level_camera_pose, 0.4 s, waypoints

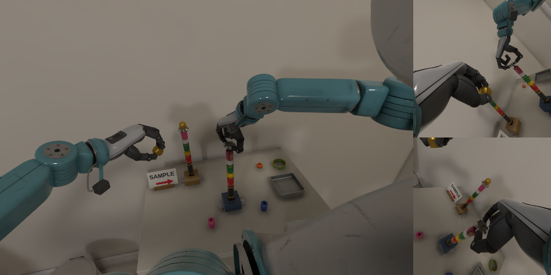R 38 374 508, 0 100 0, -53 0 85, 18, tips 17 23 107, 17 69 108, 6 44 64. L -166 323 449, 40 79 47, -50 62 -60, 18, tips 15 -30 125, 24 -62 125, 7 -63 125. Base. Camera 635, -5 55 84, 100 9 0
R510593377500600500447500585018t500500500i500500500m500500500 L458581362540579547450562440018t500500500i500500500m500500500 B500500500

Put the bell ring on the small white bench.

R509584387500600500443500582003t500504499i500495498 L458581362540579547450562440003t501487497i499507498m500506498
